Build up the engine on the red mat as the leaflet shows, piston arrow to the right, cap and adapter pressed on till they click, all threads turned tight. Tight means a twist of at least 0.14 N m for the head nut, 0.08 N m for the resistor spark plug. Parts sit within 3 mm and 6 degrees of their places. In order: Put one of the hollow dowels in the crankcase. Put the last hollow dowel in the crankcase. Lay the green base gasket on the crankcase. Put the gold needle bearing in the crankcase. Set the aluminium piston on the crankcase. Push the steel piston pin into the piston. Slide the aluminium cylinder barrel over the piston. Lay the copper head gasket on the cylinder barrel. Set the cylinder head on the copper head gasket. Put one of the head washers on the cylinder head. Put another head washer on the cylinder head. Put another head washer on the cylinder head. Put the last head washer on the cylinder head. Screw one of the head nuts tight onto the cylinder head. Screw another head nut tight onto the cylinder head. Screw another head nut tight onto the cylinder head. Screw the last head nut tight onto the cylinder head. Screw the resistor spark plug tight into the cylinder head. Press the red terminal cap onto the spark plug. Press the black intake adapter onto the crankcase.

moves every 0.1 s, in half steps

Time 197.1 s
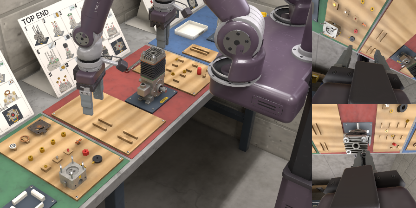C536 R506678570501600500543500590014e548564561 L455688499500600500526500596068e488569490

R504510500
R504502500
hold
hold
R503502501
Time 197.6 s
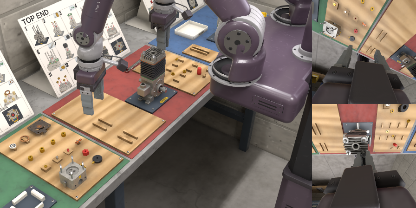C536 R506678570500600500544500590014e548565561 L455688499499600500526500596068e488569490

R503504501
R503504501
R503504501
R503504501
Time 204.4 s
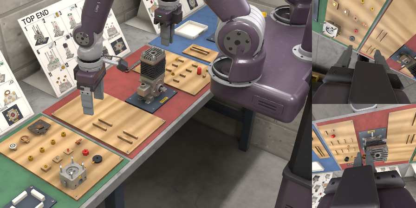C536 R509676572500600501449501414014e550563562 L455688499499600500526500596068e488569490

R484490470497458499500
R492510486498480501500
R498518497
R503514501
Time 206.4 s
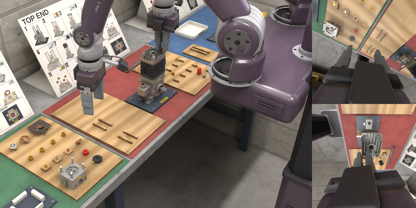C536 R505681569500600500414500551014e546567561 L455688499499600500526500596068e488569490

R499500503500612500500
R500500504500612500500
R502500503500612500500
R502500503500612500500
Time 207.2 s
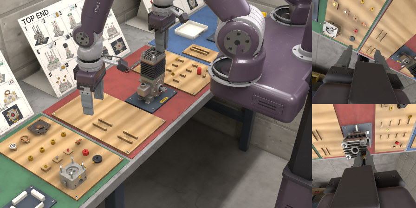C536 R505681570500600500561500579014e546567561 L455688499500600500526500596068e488569490

R507500503500612500500
R507498500500612500500
R507498500500612500500
R507498500500612500500
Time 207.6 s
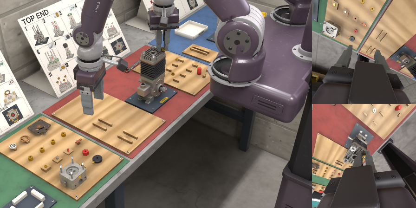C536 R506681571500600500600500507014e546567562 L455688499500600500526500596068e488569490

R506498499500612500500
R506498499500612500500
R505498497500612500500
R505498497500610500500
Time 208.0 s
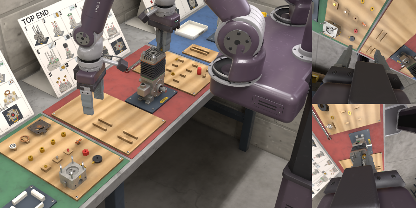C536 R507681570501600500572500430014e547567562 L455688499499600500526500596068e488569490

R505498497500610500500
R504498495500612500500
R504498495501604502500
R502498496501566502500
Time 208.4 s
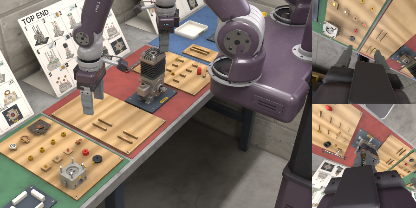C536 R507681570500600500503500400014e547567561 L455688499500600500526500596068e488569490

hold
hold
hold
R502498499500500500510
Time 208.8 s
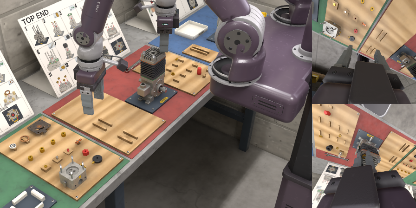C536 R507681570500600500498500400016e547567561 L455688499499600500526500596068e488569490

R502498499500500500505
hold
hold
R504498502498476501500
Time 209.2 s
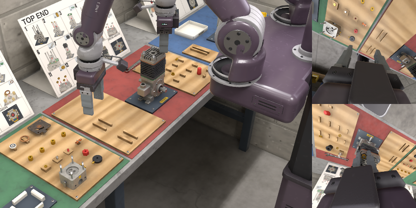C536 R507681569500600500500500400019e547567561 L455688499500600500526500596068e488569490

R502498503500434500500
R499498503500406500500
R498498501500396500500
R500498500500396500500
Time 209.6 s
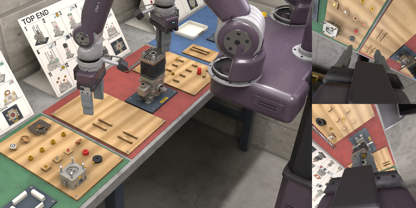C536 R506681570500600500564500423019e547567561 L455688499499600500526500596068e488569490

R502498499500396500500
R502498499500396500500
R502498499500396500500
R502500499500396500500
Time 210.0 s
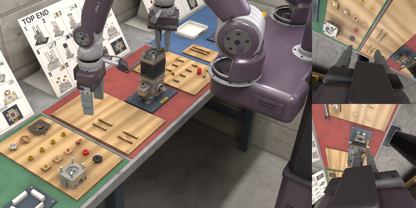C536 R506681570500600500600500491019e546567561 L455688499499600500526500596068e488569490

R503500501500396500500
R503498501500396500500
R503498501500396500500
R503498501500396500500
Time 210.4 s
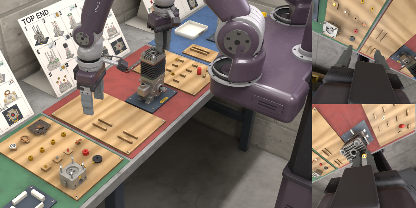C536 R506681570500600500577500564019e546567561 L455688499500600500526500596068e488569490

R503498501500396500500
R503498501500396500500
R503498501500396500500
R503498501500396500500
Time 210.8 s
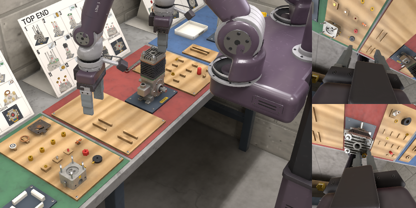C536 R506681570500600500509500600019e546567561 L455688499500600500526500596068e488569490

R503498501500396500500
R503500501500396500500
R503500501500396500500
R504498500500398500500
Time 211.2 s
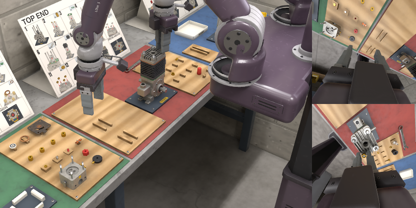C536 R506681570500600499436501577019e546567561 L455688499500600500526500596068e488569490

R504498500501396502500
R503498501501396502500
R503498501500396500500
R503498501500420500481
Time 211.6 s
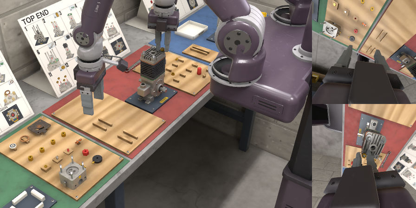C536 R506681570500600499401500511019e546567561 L455688499499600500526500596068e488569490

R503498501500462500500
R503498501500490500500
hold
R503498501501526502500
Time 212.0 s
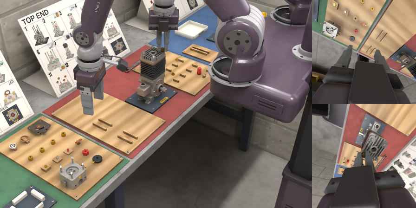C536 R506681570500600500400500504012e546567561 L455688499499600500526500596068e488569490

R503498501500572500500
R503498501500604500500
R502498499500614500500
R502498499500614500500
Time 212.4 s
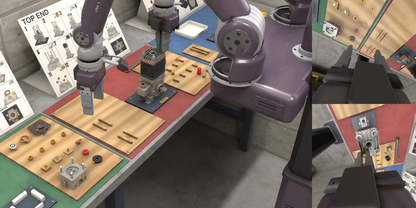C536 R506681570500600500430500572012e546567561 L455688499499600500526500596068e488569490

R503498501500614500500
R503498501500614500500
R503498501500614500500
R503498501500614500500
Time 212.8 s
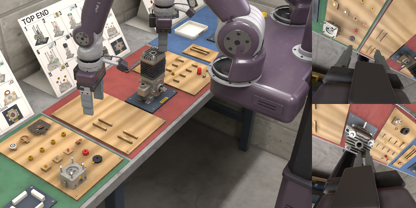C536 R506681570501600500509500600012e546567561 L455688499500600500526500596068e488569490

R503498501500614500500
R503498501501614502500
R503498501501614502500
R503498501498612501500
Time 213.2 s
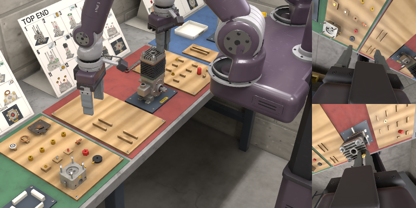C536 R506681570500600500581500558012e546567561 L455688499500600500526500596068e488569490

R503498501498612501500
R503498501500614500500
R503498501500614500500
R503498501500614500500
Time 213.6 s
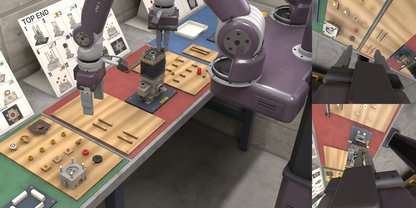C536 R506681570500600500597500477012e546567561 L455688499500600500526500596068e488569490

R503498501500614500500
R503498501500614500500
R503498501500614500500
R503498501500614500500
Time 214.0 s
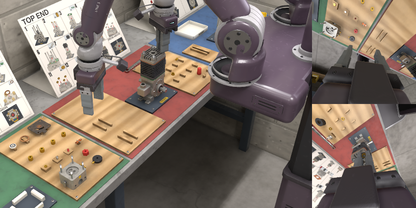C536 R506681570501600499546499411012e546567561 L455688499500600500526500596068e488569490

R503498501501614502500
R503498501501588502500
R503498501500542500500
hold
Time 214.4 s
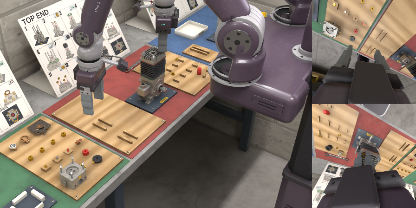C536 R506681570500600500497500400012e546567561 L455688499500600500526500596068e488569490

R503498501500502500500
hold
hold
R503498501500498500510
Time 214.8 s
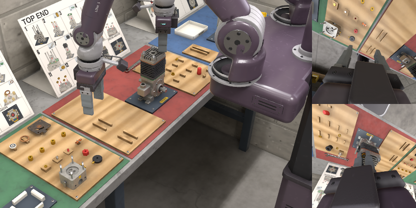C536 R506681570500600500496500400012e546567561 L455688499499600500526500596068e488569490

R503498501500500500507
hold
hold
R504498500500472500500
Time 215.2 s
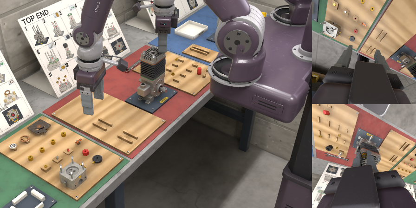C536 R506681570500600500499500400019e546567561 L455688499500600500526500596068e488569490

R504498500500426500500
R503500501501396502500
R503500501501386502500
R502498499500384500500
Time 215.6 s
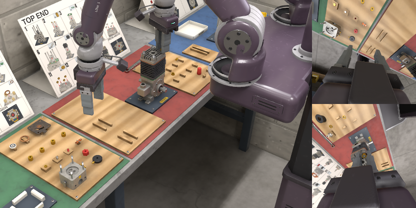C536 R506681570500600500569500427019e546567561 L455688499500600500526500596068e488569490

R502498499500384500500
R503498501500384500500
R504498500500384500500
R503498501500386500500
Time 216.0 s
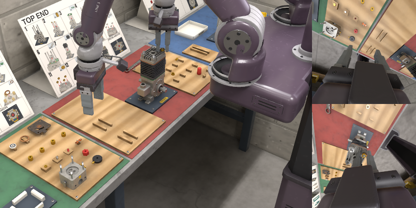C536 R506681569500600500600500506019e546567561 L455688499500600500526500596068e488569490

R503498501500386500500
R503498501500384500500
R503498501500384500500
R503498501500384500500
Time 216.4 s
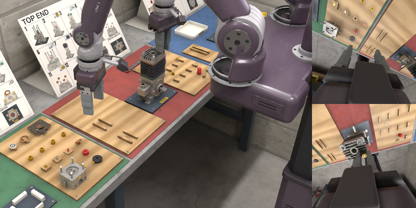C536 R506681570500600500560500580019e546567561 L455688499500600500526500596068e488569490

R503498501500384500500
R503500501500384500500
R503500501500384500500
R504498500501384502500
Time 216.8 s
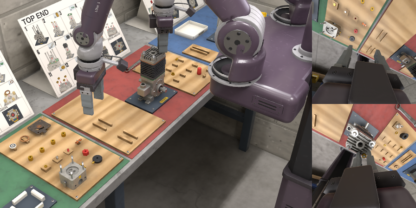C536 R506681570500600499477501597019e546567561 L455688499500600500526500596068e488569490

R504498500501384502500
R503498501502384499500
R503498501502384499500
R503498501500386500500
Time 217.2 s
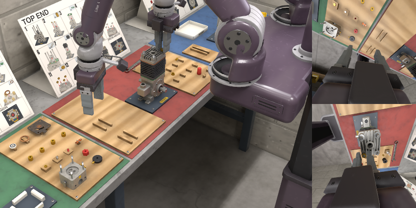C536 R506681570501600500410501545019e546567561 L455688499499600500526500596068e488569490

R503498501500386500500
R503498501500384500500
R503500501500384500500
R503500501499410503481
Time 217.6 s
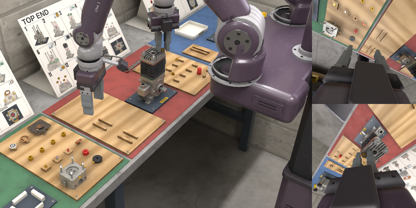C536 R506681570501600500407501463019e546567561 L455688499499600500526500596068e488569490

R503498501499456503500
hold
hold
R504498500500528500500
